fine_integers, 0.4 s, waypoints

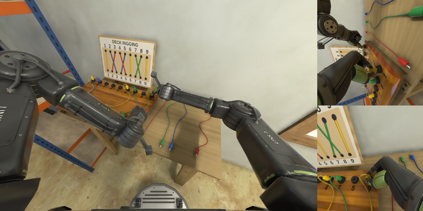R 646 39 86, 36 65 -67, 83 -56 -9, 2, tips 13 34 124, 16 57 126, 6 45 62, -10 43 56, -22 42 51. L 429 126 89, 45 58 -68, -79 61 0, 1, tips 14 -36 123, 16 -59 125, 7 -45 62, -10 -43 55, -22 -42 50. Base. Head 0 46. Camera 103 0 525, 70 0 -72, 0 -100 0
64566,3906,8645,-22474,-11378,-9231,236,1287,3400,12433,1640,5730,12611,645,4541,6242,-1024,4295,5612,-2200,4215,5066,42926,12608,8880,-10381,21201,4603,147,1407,-3570,12338,1560,-5940,12545,666,-4493,6235,-1002,-4342,5543,-2184,-4198,5030,0,0,0,-5,8003

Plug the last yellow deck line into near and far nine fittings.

64583,3859,8552,-22477,-11360,-9214,0,2149,7401,10330,2406,1929,10307,639,4456,6300,-1059,4241,5598,-2161,4216,5054,42660,12785,7960,-12729,20292,5772,0,2027,-6933,10645,2363,-2226,10440,663,-4493,6222,-996,-4300,5547,-2144,-4189,5087,-4,9,4,-12,8000
